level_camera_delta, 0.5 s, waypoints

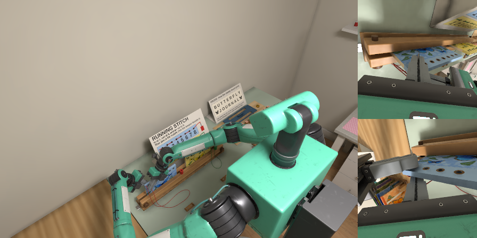R -207 1138 735, -48 79 -38, 61 61 51, 3. L -238 1139 763, 48 79 39, 60 -62 50, 2. Base. Camera 1279, -3 66 75, 100 5 0

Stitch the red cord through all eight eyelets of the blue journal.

R503494503500500500515 L494500506500500500498 B500500500
